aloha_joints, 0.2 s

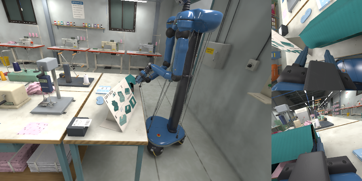R joints -31 -9 72 -126 -39 137, 510 -85 931, 100 2 -3, 2 -100 -5, 6. L joints -44 -11 113 -41 -90 7, 413 96 981, 57 36 -74, -34 -72 -61, 58. Torso joints 816. Base. Camera 431 1356 1487, 0 -90 -44, -100 -3 7
[-0.769, -0.189, 1.967, -0.712, -1.564, 0.128, 0.61, -0.546, -0.164, 1.259, -2.204, -0.673, 2.396, 0.07, 0.816, 0.000, 0.000, 0.000]

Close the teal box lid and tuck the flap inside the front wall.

[-0.696, -0.099, 1.993, -0.554, -1.655, -0.234, 0.61, -0.544, -0.165, 1.261, -2.198, -0.667, 2.395, 0.01, 0.816, 0.000, 0.000, 0.000]
